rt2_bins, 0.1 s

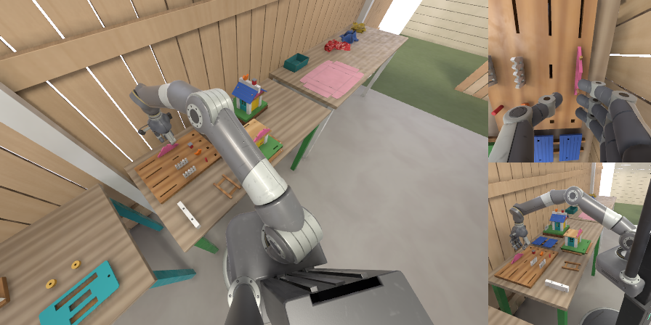R 667 431 129, 8 5 -100, 82 56 10, 25, tips 0 -25 176, 30 23 178, 0 23 178, -30 23 178. Base. Camera 8 143 813, 53 -11 -84, -20 -98 0

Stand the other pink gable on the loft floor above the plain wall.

0 129 137 121 129 128 128 212 128 128 128 128 128 128 128 128 128 128 128 128 128 128 128
